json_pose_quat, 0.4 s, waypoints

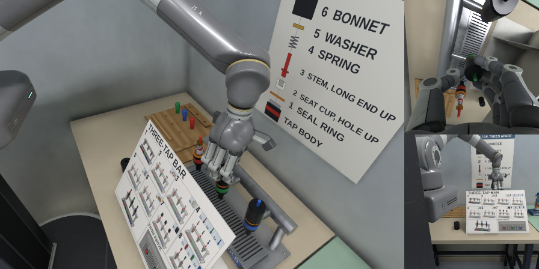R 671 -184 216, -5 -4 -100, -83 -55 6, 35, tips 0 -26 175, 30 13 175, 0 32 179, -30 14 175. Camera 473 -584 703, 22 73 -65, 97 -24 6
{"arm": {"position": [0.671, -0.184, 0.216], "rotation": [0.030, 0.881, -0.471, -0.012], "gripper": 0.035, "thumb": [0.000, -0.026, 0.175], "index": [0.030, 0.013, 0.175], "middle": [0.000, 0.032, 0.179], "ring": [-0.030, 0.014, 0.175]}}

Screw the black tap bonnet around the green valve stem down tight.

{"arm": {"position": [0.669, -0.188, 0.216], "rotation": [0.023, 0.624, -0.781, -0.026], "gripper": 0.020, "thumb": [0.000, -0.010, 0.170], "index": [0.030, 0.014, 0.175], "middle": [0.000, 0.012, 0.174]}}
